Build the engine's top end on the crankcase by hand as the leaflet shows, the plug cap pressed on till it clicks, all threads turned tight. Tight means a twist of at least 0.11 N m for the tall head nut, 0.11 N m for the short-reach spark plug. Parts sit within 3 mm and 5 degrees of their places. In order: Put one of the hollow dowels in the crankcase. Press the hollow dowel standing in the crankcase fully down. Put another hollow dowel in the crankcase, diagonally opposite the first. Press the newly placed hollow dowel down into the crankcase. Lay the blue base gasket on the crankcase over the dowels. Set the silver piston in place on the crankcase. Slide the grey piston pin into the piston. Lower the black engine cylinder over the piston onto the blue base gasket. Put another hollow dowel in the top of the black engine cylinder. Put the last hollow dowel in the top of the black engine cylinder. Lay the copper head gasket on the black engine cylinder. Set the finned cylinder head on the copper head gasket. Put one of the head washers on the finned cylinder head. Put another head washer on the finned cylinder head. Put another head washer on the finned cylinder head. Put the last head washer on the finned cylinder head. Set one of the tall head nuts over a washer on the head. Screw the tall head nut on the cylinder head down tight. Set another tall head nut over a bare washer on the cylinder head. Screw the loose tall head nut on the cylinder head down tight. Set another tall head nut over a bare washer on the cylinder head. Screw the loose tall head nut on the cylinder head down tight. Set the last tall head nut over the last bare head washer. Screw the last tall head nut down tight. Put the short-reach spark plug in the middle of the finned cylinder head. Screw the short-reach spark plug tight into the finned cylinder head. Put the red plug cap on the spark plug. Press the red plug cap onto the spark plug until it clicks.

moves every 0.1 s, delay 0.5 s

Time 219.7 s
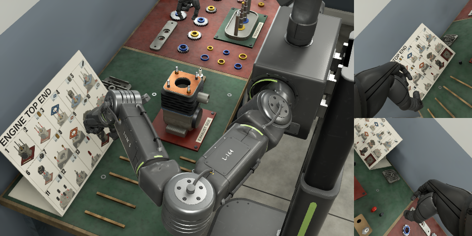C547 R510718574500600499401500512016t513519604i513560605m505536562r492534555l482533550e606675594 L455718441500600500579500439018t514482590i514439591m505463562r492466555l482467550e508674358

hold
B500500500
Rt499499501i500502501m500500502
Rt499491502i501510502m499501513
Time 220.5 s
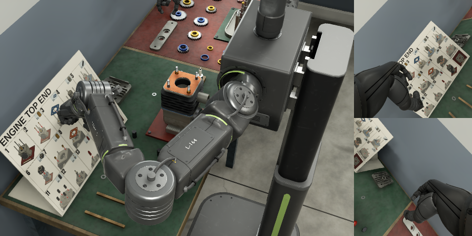C547 R496717580499600499401499513016t513519604i513560605m505536562r492534555l482533550e591676600 L440717446500600501579501439018t514482590i514439591m505463562r492466555l482467550e492674365

Rm501521501
hold
Rm500503499
hold
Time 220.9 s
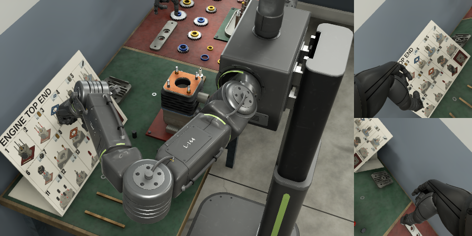C547 R495718580500600499401500513051t513502606i516580607m504551596r492534555l482533550e590675600 L439718447500600500579500439018t514482590i514439591m505463562r492466555l482467550e492674365

R500501498500499500500t500507502i500496501m500496500
R495505495500495500500i500495501m500495500
R488512492500491500500i500496500m500495500
R480519487500485500500i500500499m500496500
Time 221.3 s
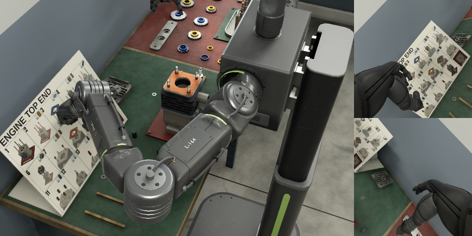C547 R495718580500600499401500513080t512490603i520588605m505589606r492534555l482533550e590675600 L439718447500600500579500439018t514482590i514439591m505463562r492466555l482467550e492674365

R474525483500481500500i501502499
R471528481500479501500i501503498
R470530480500478501500i500504498
R469531479500477501500i500504498e455500500
